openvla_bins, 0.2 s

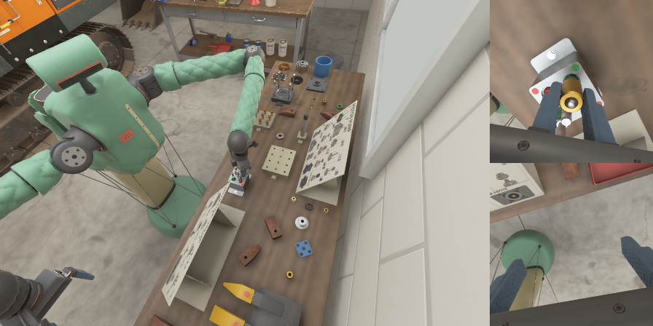R -447 353 562, 8 55 83, -42 77 -47, 110. L -10 34 1030, 8 55 83, 40 75 -54, 24. Base. Camera 984, -8 -55 -83

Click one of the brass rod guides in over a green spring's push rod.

128 128 128 128 128 128 255 128 133 136 128 128 128 1 128 128 128
